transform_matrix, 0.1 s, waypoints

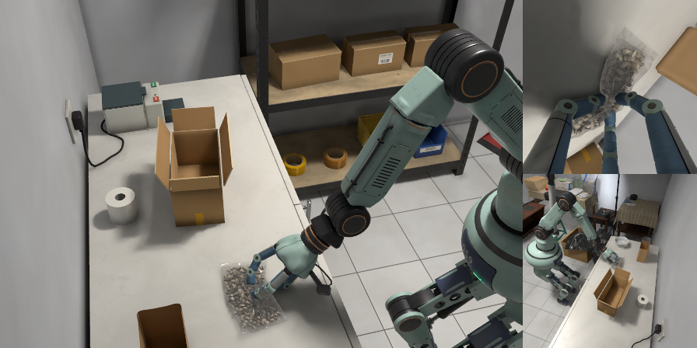R 594 47 23, 74 4 -67, 67 3 74, 18, tips 0 -15 147, 15 9 147, -16 10 147. Camera 748 760 973, -17 -74 -66, -97 23 -1
matrix: -0.053 0.668 0.743 0.594 0.999 0.034 0.040 0.047 0.001 0.744 -0.668 0.023; gripper: 0.018; thumb: 0.000 -0.015 0.147; index: 0.015 0.009 0.147; middle: -0.016 0.010 0.147

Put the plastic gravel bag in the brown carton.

matrix: -0.052 0.667 0.744 0.595 0.999 0.038 0.036 0.046 -0.004 0.744 -0.668 0.022; gripper: 0.005; thumb: 0.000 -0.008 0.146; index: 0.008 0.005 0.146; middle: -0.010 0.005 0.146
